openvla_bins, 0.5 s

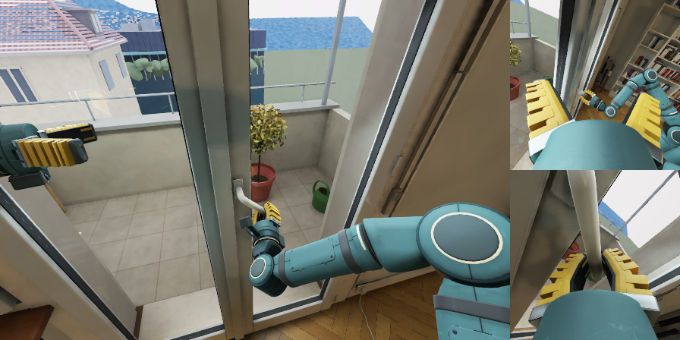R 28 124 633, -1 -54 84, 69 -62 -39, 17. L -267 -49 346, 87 -22 44, 49 34 -80, 87. Camera 1546, 0 -82 -58

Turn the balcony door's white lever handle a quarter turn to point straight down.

102 144 131 109 87 187 38 128 128 128 128 128 128 254
